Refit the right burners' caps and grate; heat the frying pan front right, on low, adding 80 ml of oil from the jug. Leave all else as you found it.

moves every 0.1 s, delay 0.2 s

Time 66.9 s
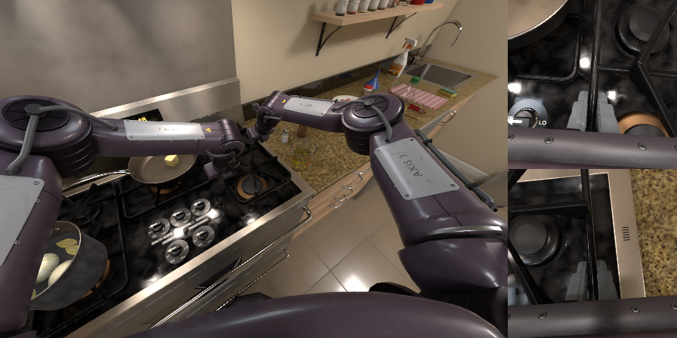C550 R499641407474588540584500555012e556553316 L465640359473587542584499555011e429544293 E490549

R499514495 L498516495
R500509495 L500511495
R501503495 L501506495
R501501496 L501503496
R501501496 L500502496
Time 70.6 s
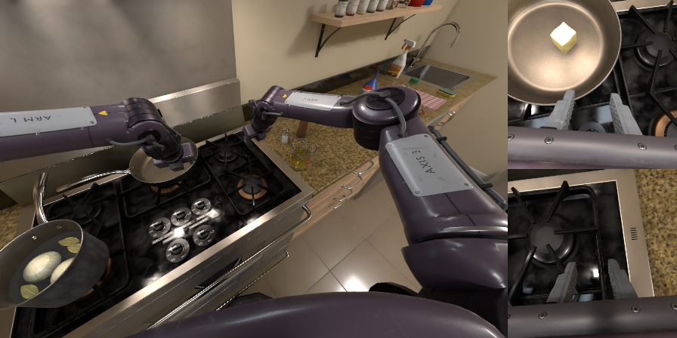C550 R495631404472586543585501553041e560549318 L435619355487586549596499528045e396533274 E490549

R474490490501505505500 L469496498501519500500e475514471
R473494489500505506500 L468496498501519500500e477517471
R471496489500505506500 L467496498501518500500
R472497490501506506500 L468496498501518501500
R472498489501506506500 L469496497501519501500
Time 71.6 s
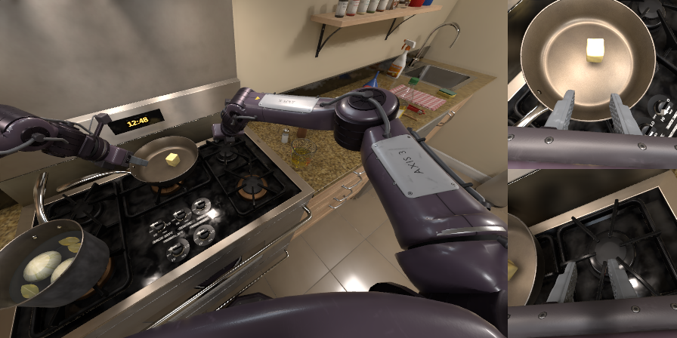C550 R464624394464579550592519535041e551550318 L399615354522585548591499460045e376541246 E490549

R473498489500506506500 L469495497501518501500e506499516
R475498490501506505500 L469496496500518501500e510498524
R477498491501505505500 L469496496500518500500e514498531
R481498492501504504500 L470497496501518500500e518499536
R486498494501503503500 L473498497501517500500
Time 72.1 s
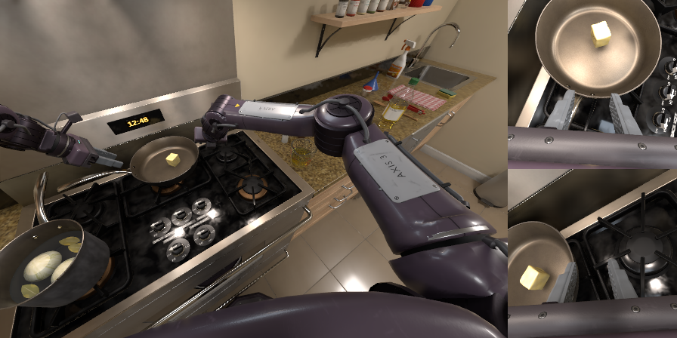C550 R449623389462575555592528526041e542552317 L381614352538584538572499430045e378542250 E490549

R490498494500502503500 L481501497501512500500
R494498496 L491506498501506501500
R498498497 L498508497500502501500
hold
L502500498
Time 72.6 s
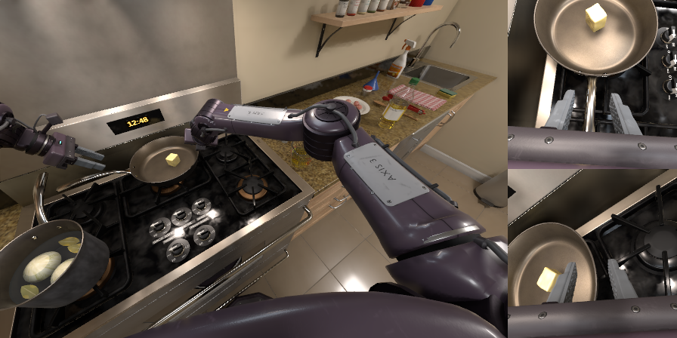C550 R442623387461573557592533522041e537554315 L370616351546584530555500416045e385542264 E490549

hold
hold
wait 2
R503499499
hold
R503499499
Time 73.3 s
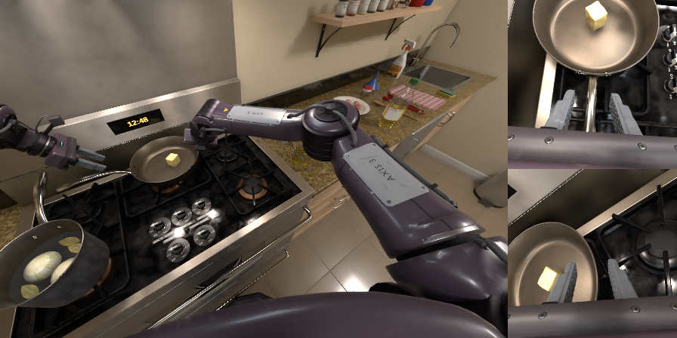C550 R442623387461573557592532522041e537554316 L369616352546584530555500416045e385543265 E490549

hold
hold
R500504498 L502504498
R498510497 L502510498
R495518497501501500500 L502517498
R493523497 L502522499
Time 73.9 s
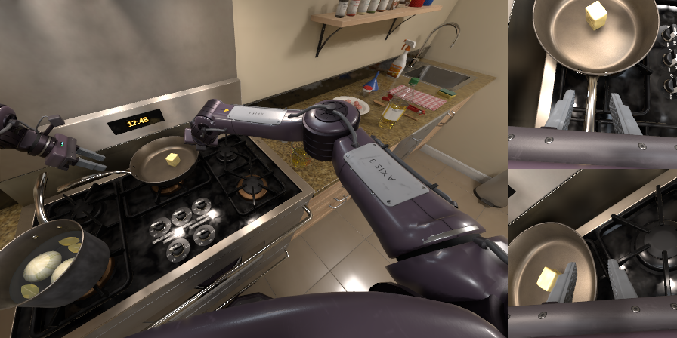C550 R442624387461572557592532522041e536555316 L369617352546584530555500416045e385543265 E490549

R494523497 L502522499
R495519497500500501500 L502519499
R498515497 L502514498
R498510497 L502510498
R500505498
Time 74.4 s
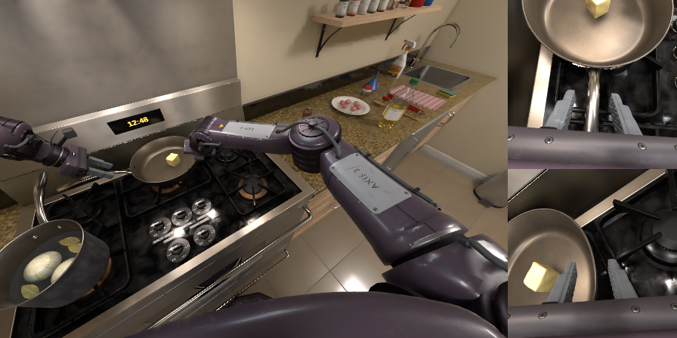C550 R439635386461572557592533521041e532562314 L370628352546584530555500416045e386549266 E490549

hold
L502499498
hold
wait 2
L503498497500501500500
L505498497
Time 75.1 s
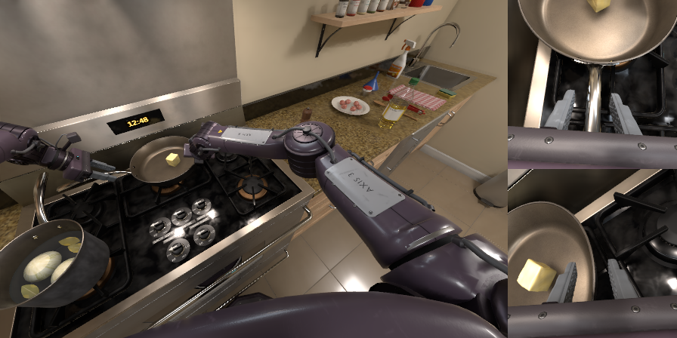C550 R438638386461572557592533521041e530564313 L369631352546584530555500416045e385551266 E490549

R502499498 L505498498
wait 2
R502499498500500500460 L502499498500500500460
L503499498500500500460
L503498498500500500460
R502498499 L502498498
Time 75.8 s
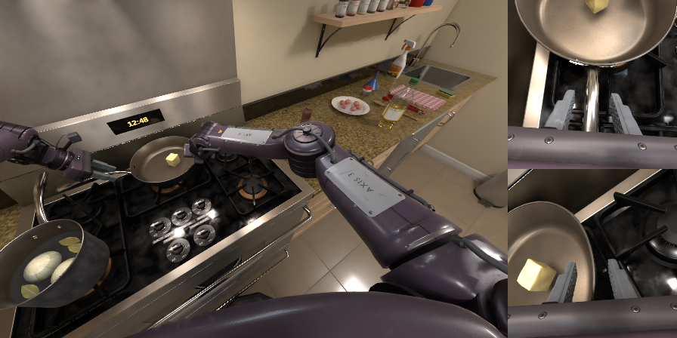C550 R438639385461572557592533521041e530564313 L370631352546584529554500416045e385550266 E490549

hold
L502499498500499500470
hold
hold
hold
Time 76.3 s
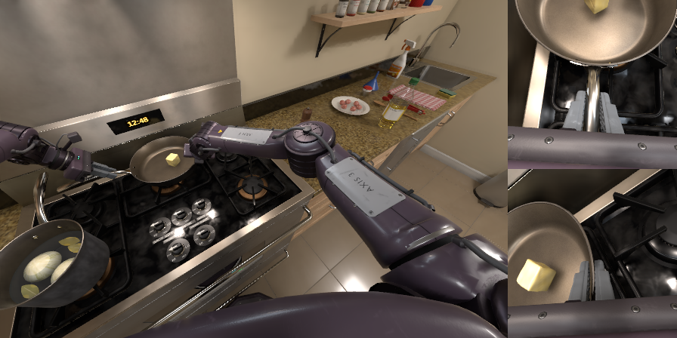C550 R438638386461572557592533521006e530564313 L370631352546584530555500416018e385550266 E490549

hold
hold
hold
R500493497 L502494498
R502488497 L503488498
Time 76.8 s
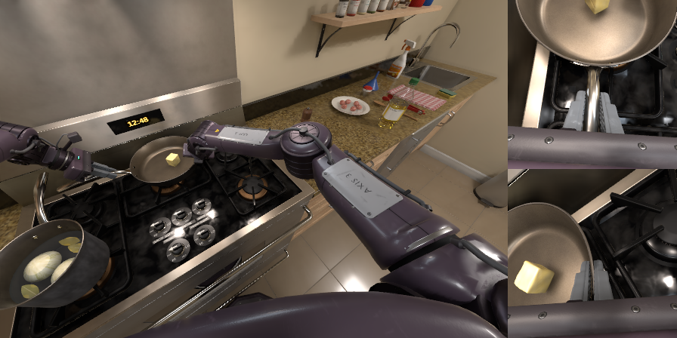C550 R438638386464573558593531519004e528564312 L371631352546584530555500416018e385550266 E490549

R509482496 L510483496
R518481493 L520482493
R528482490 L529484491501501500500
R534486489 L535488491
R537491488500498503500 L538491492500502500500
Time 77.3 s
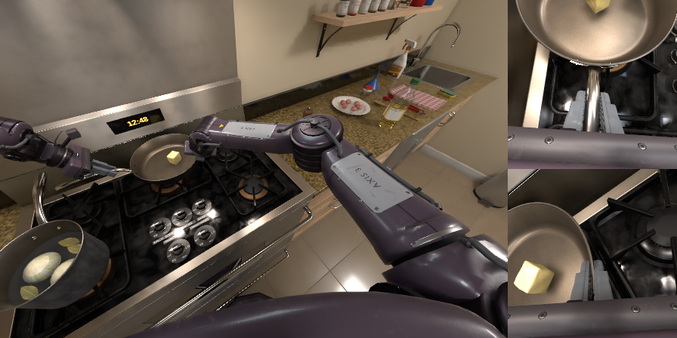C550 R442634384465573558593530519004e535560314 L375627350546584530555500416018e383546261 E490549

R537494488500499503500e539491505 L538493493
R539495487500500503500e540492503 L538494494500503500500
R540495486500500503500 L539495494500504499500
R542496484500501502500 L540496495500505499500
R544496484500502502500 L541496495501505500500
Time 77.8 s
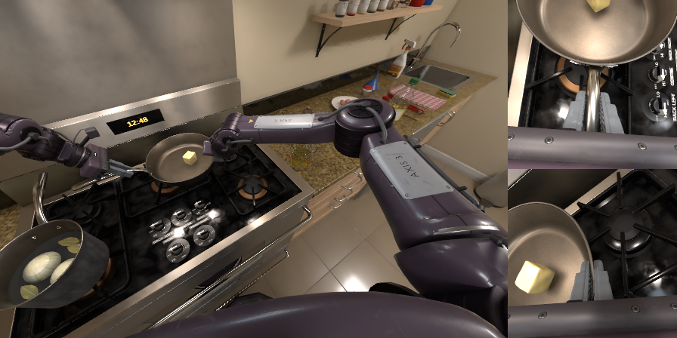C550 R462630380466573559594531516004e555554318 L393624347546584529553500415018e378545252 E490549

R544497483501502503500 L542496495501506500500
R543497483501502503500 L541496496500506500500
R543497484500502502500e539496488 L541496496500506499500
R542497484500501502500e539496486 L541497496500505499500
R542497484501502503500e540498483 L541496496501506500500
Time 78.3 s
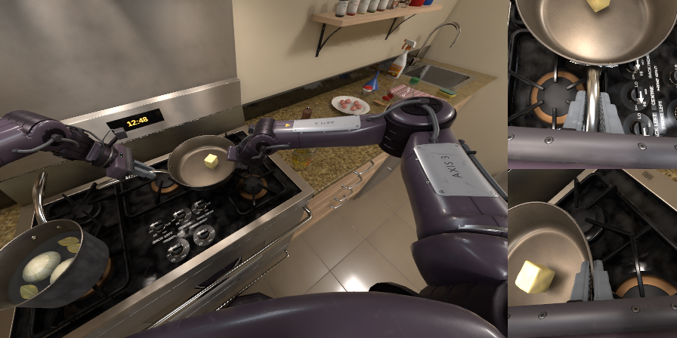C550 R485630372471573562595531508004e577552315 L414623346548584525545500411018e378545252 E490549

R543498483501502503500 L541496496501506500500
R543496484500502502500 L542495496500506499500
R542497483500502502500 L542496496500506499500
R541498484501502502500 L540497496500506500500
R538499485501501502500 L538498496500505500500
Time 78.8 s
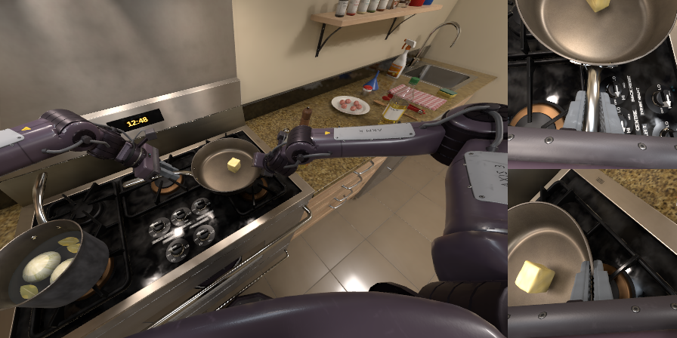C550 R509630365476573564595531500004e596551306 L436623345550584521538500407018e380545258 E490549

R530503488501500502500 L531503496
R520507492e519504481 L521507495501502499500
R510508495e511503489 L512509496
R504508496 L506509497
R500507497 L502508498
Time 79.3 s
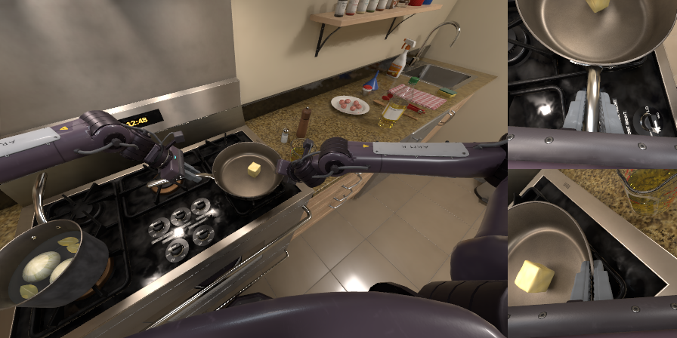C550 R527633359479573566595531495004e611553294 L453625343551584518532500405018e383546264 E490549

R499505497 L500506498
R498504497 L500505498
R498503497 L500504498
R498501497
R499499497 L500500498
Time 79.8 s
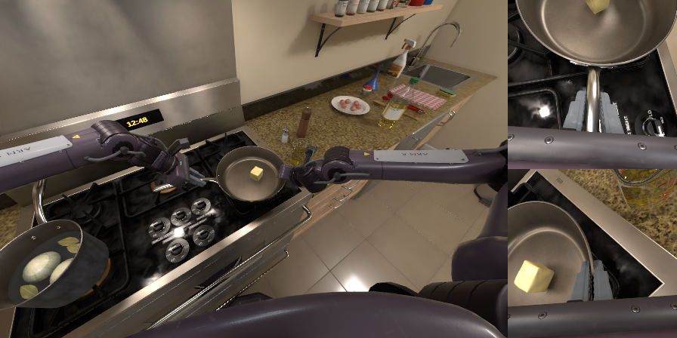C550 R529638359480573565595531495004e612554293 L455630343552584518532500405018e384549265 E490549

hold
hold
R498501498501498502540 L501501498500501500526
R499501498501498502540
R499501497501497502540
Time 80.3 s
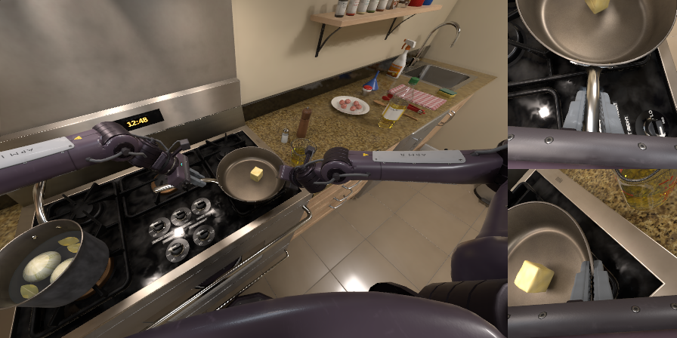C550 R529638359480573565595531495004e612555293 L455631343552584518532500405018e384549266 E490549

R499501498501498502540
R500500499501499501528 L500499499
R500499499
hold
hold
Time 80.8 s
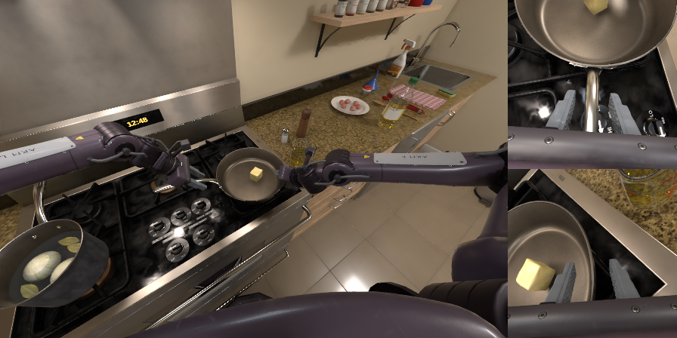C550 R528639359477572565595533497046e612555293 L455631343552584518532500405044e384549267 E490549

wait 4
R501496498 L500496498
R504490498 L500490498
R508480498 L500481496499500501500
R513468498 L500472491498499503500
R515463496500495499500 L500475482497496507500
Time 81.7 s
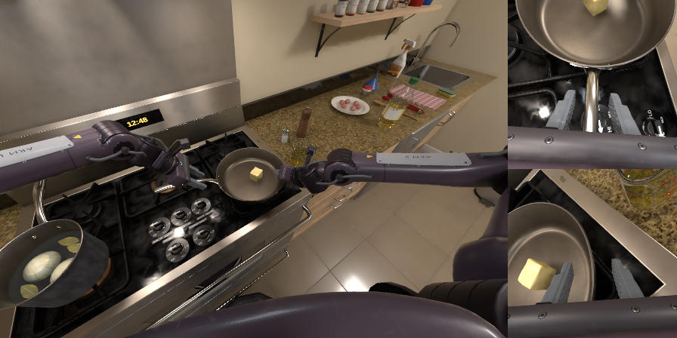C550 R529637359477572565594533498050e614555291 L455629343552584517531500405044e384548266 E490549

R516465494500488498500 L501490471495494511500
R514475494501483497500 L502503464494493514500
R509488495501482496500 L501508463493493515500
R505495496501482496500 L501510463492493515500e511488511
R504497495500482497500 L500510464492493515500e514488514
